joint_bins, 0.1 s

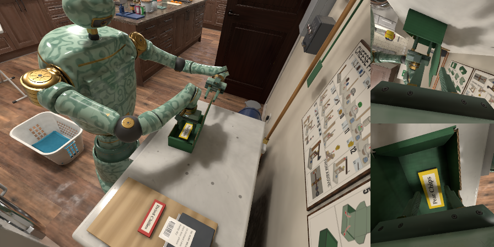R joints 84 -1 -79 75 112 -118 18, 489 63 46, -1 1 -100, -100 -9 1, 58. L joints 49 48 -28 78 159 -98 -40, 534 245 136, 4 -97 -25, 99 8 -13, 37. Torso joints 283. Base. Camera 696 -494 656, -26 67 -70, 90 42 7

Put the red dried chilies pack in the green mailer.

132 140 129 139 135 125 130 134 128 128 128 128 128 128 128 85 128 128 128 128
